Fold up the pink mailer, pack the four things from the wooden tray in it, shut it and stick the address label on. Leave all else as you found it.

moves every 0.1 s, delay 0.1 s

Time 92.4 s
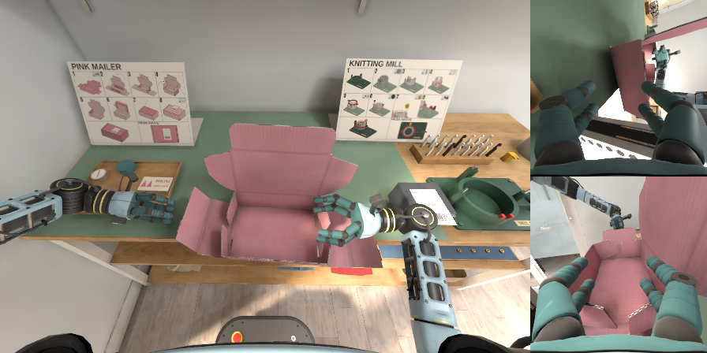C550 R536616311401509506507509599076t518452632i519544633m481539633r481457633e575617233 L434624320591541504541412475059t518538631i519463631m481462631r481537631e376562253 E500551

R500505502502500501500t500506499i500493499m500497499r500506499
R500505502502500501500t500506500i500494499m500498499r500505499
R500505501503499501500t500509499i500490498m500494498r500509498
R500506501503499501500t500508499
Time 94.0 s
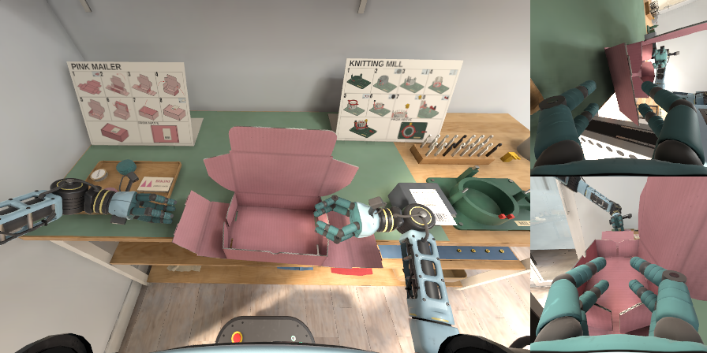C550 R536618312401510507507500600032t518476631i519524631m481524631r481476631e575617233 L434624320591541504541412475059t518538631i519463631m481462631r481537631e376562253 E500551

Rm500506501r500493501
hold
Rr500495500
Rm500503500r500496500 Lt501498500i500502500m500502500r500498500
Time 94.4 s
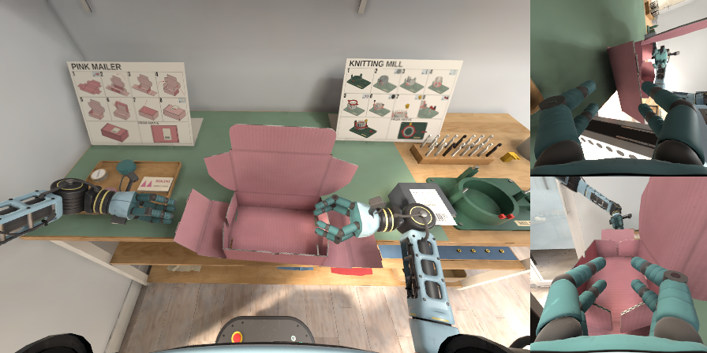C550 R536617312401510507507500600032t518476631i519524631m481527632r481473632e575617233 L434624320591541504541412475059t518538631i519463631m481463631r481537631e376562253 E500551

Rr500497500 L503503499497500501500t501495500i500505500m500505500r500495500
R500505500 L505507498494500502500
Rm500502500r500498500 L506511498492500503500t500495500i500505500m500505500r500495500
L507512497491500504500t500495500i500505500m500505500r500495500
Rr500499500 L507513497491500504500t500495500i500505500m500505500r500495500
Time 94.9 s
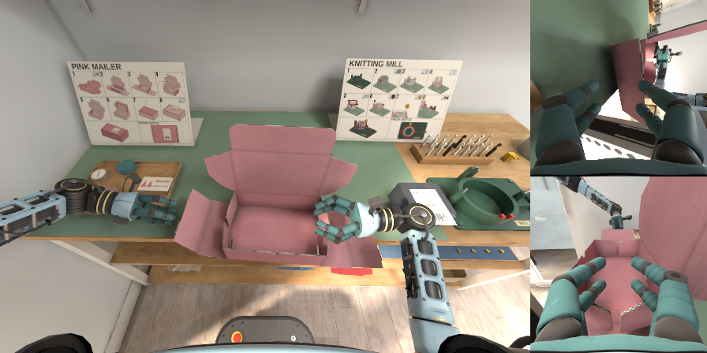C550 R536618312401510507507500600032t518476631i519524631m481526631r481474631e575617234 L435626319590543501542411481049t519532631i519467631m481467631r481533631e377563254 E500551

Rm500502500 L507513497491500504500i500505499m500505499r500495499e503502509
L510511498493500503500t500499500i500501500m500501500r500499500
Rr500499500 L515506499t500498500i500503500m500503500r500497500
L519497499t500499500i500502500m500502500r500498500
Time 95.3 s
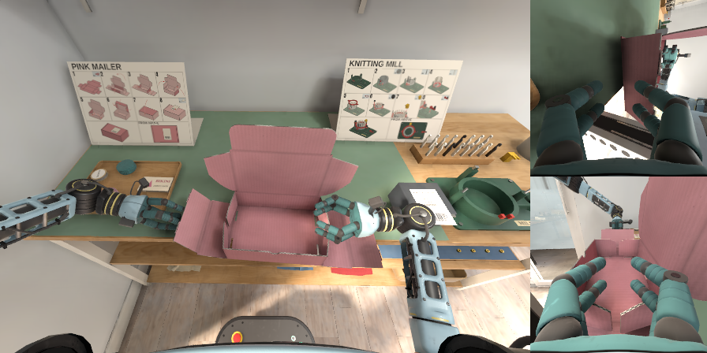C550 R536617312401510507507500600032t518476631i519524631m481525631r481474631e575617234 L438631318589546497546412490041t519529631i519471631m481471631r481529631e378564257 E500551

L522486499501500500500t500501500i500499500m500499500r500501500
Rr500499500 L526478499503500501500t500503500i500497500m500497500r500503500
L530475499505499502500i500497500m500497500r500503500
Rm500502501 L534476500507499503500t500506500i500495500m500495500r500505500
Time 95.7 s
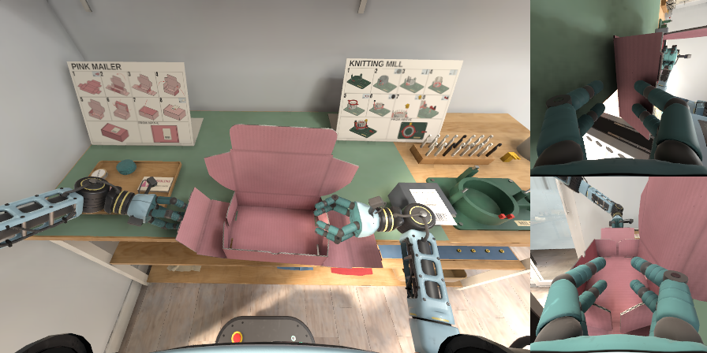C550 R536617312401510507507500600032t518476631i519524631m481525631r481475631e575617234 L445626318588547498547412488042t519529631i519471631m481471631r481529631e377562256 E500551

R501505500 L536479500508499503500i500497500m500497500r500503500
L539483501509499505500t499510500i500494500m500494500r500506500
Rr500501500 L541488501510499508500t500504500i500497500m500497500r500504500
L542492502511498510500t500505500i500493500m500493500r500511500
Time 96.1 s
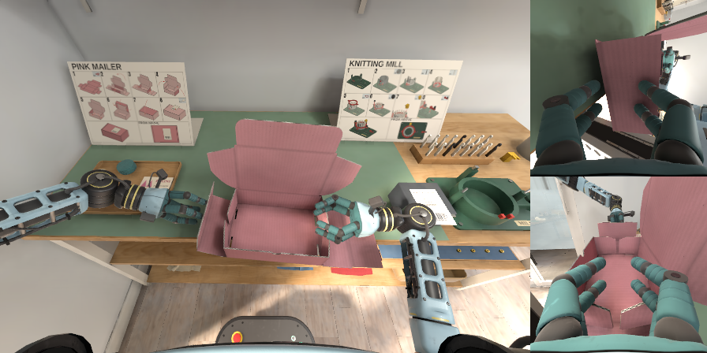C550 R536617312401510507507500600032t518476631i519524631m481526632r481473631e575617234 L457620318585552503552416481054t519537631i519467631m481467631r481532631e377561256 E500551

L540496502511497512500t500501500i500496500m500496500
Rm500501500r500500501 L537500501511496514500t500505500i500492500m500492500r500513500
L534502499510495516500r500511500e507493521
L525501500508495513500
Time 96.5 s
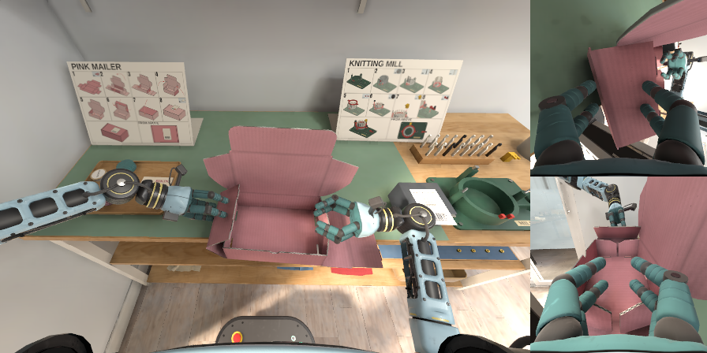C550 R536618312401510507507499600032t518476631i519524631m481523631r481477631e575617234 L470619319576563513564428473064t519540631i519461631m481461631r481544631e378560261 E500551

Rm500503500r500498500 L514500500
Rm500504500r500497500 Lr500501500
L501500500501499501500r500499500
Rm500505500r500496500 Lr500497500
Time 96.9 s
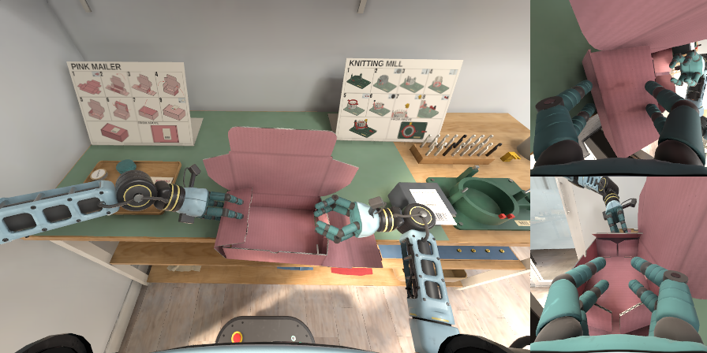C550 R536618312401510507507499600032t518476631i519524631m481523631r481477631e575617233 L475619319570569519571436472069t519542631i519457631m481457631r481549631e379558264 E500551

Lr500496500
Rm500505501 Lr500495500
Rm500505501r500496501 Lr500494500
Rm500506501
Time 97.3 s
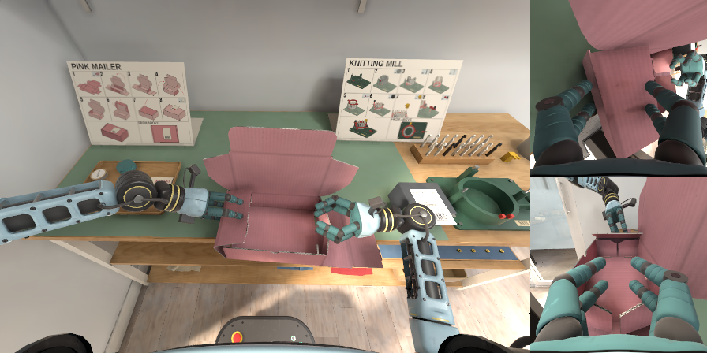C550 R536618312401510507507499600032t518476631i519524631m481523630r481477631e575617234 L475619319570569520571436472069t519542631i519457631m481457631r481547631e379558264 E500551

Rr500496501 L500502501r500494500
Rr500496501 Lr500495501
Lr500495501
Rr500496500
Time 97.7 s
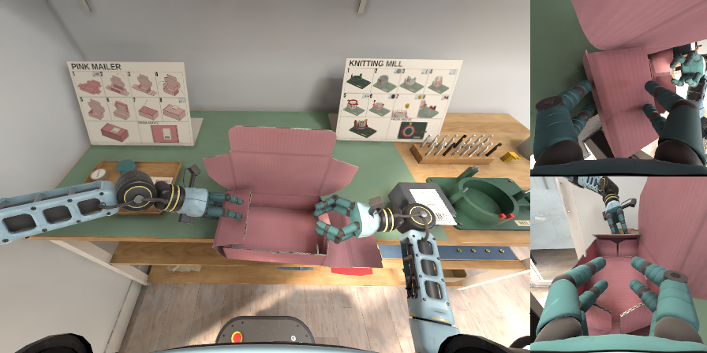C550 R536618312401510507507499600032t518476631i519524631m481524631r481476631e575617234 L475620319570569520571436472069t519542631i519457631m481457631r481543631e379558264 E500551

hold
Rm500505501
hold
L502501501500500501500t500502500i500498500m500498500r500499500
Rm500505501 L508504501502498505500r500500501
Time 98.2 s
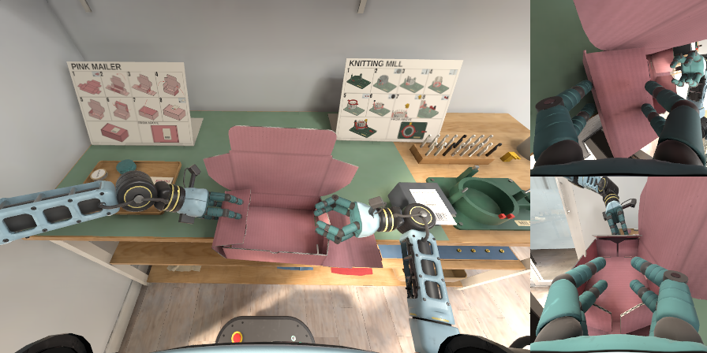C550 R536618312401510507507499600032t518476631i519524631m481525631r481475631e575617234 L475620319570569520571436472069t519542631i519457631m481457631r481542631e379559264 E500551

L514508501504496510500t500499500i500502500m500501500r500498500
R500504500 L515509500506494515500t500494500i500509500m500509500r500492500
Rm500505501 L512508499507493517500t500487499i500519498m500519498r500481498
L508508499507492518500t500484499i500524497m500525497r500475497
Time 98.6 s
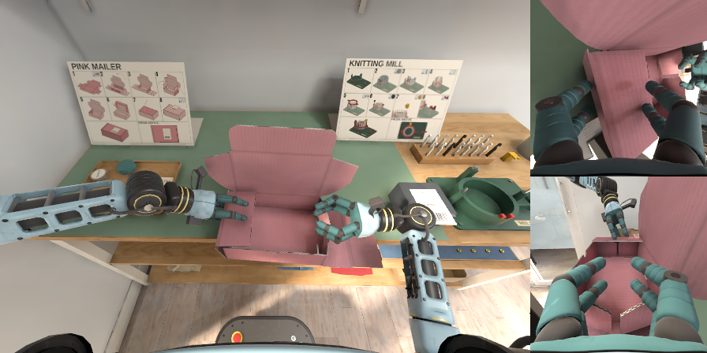C550 R536618312401510507507499600032t518476631i519524631m481525631r481475631e575617234 L478622319560576525580446472064t519540631i519460631m481460631r481541631e382559270 E500551

Rm500504501 L506508499507491518500t500499500i500501500m500501500r500499500
L505507499507492516500t500504501i500495501m500494501r500504500
Rr500497501 L504507498507492514500i500490501m500489501r500508500
L503508498507493513500m500493500r500505500
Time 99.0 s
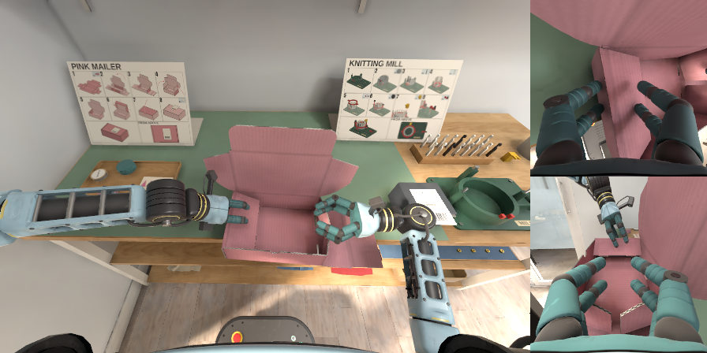C550 R536618312401510507507499600032t518476631i519524631m481525631r481475631e575617234 L480625319541584537591466477053t519535631i519466631m481467631r481535631e387562277 E500551

L502508498507494512500t500495500i500505500m500504500r500501500
L501508498506495510500t500495500i500505500m500505500
Rm500503500r500498500 L499508499506495509500t500495500r500499501
L498509499506495508500t500499500i500501500m500501500r500498501
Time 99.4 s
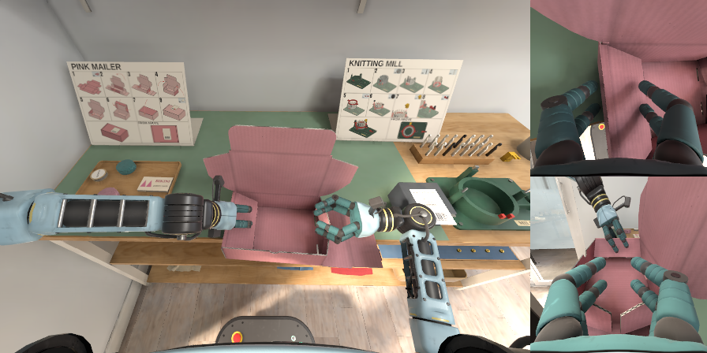C550 R536618312401510507507499600032t518476631i519524631m481525632r481475631e575617234 L480627319527585546596479482049t519532631i519467631m481467631r481539631e392565282 E500551

L497509499507496507500t500495499i500508499m500508499r500489500
Rm500503500 L497508499507497505500
L496508499507498503500t500494499i500509499m500509499r500488499
L496508500507499501500t500494499i500507499m500507499r500489499
